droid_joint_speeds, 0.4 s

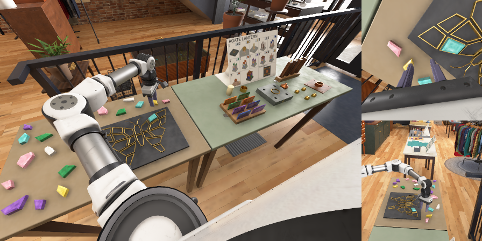R joints -27 98 98 78 80 84 75, 830 -122 61, 0 0 -100, -82 58 0, 42. Torso joints 627. Base. Camera 241 -31 574, 59 -26 -76, -40 -92 0

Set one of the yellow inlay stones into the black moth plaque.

[0.30, -0.11, -0.02, -0.58, 0.07, 0.07, 1.68, 0.62, 0.000, 0.000, 0.000, 0.000]
